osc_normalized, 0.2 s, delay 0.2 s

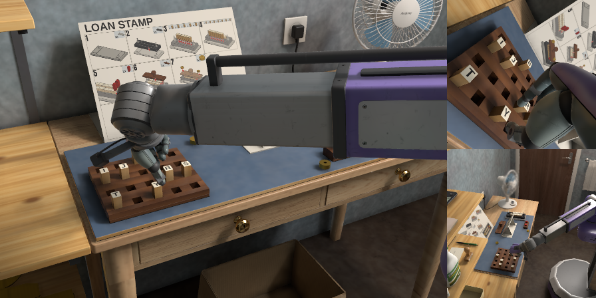R 575 444 82, 3 -35 -94, 100 7 0, 11, tips 15 26 122, 15 68 123, 7 36 86, -8 32 78, -19 32 70. Base. Camera -160 612 566, 80 -33 -50, -38 -93 1

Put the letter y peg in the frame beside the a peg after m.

[0.000, 0.000, 0.000, 0.000, 0.000, 0.000, 0.77, 0.000, 0.000, 0.000, 0.000, 0.000, 0.000, 0.000, 0.000, 0.000, 0.000, 0.000, 0.000, 0.000, 0.000, 0.000, 0.000, 0.000, 0.000]
